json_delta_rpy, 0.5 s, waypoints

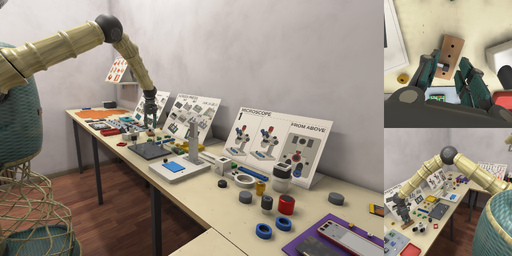R 746 208 63, -2 1 -100, -100 2 2, 40. Base. Camera 461 -1110 393, 40 88 -25, 91 -41 2

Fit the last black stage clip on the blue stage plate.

{"arm": {"position": {"x": -0.2, "y": -0.2, "z": -20.7}, "rotation": {"roll": -0.6, "pitch": 0.2, "yaw": 0.9}, "grip": 0.23}}
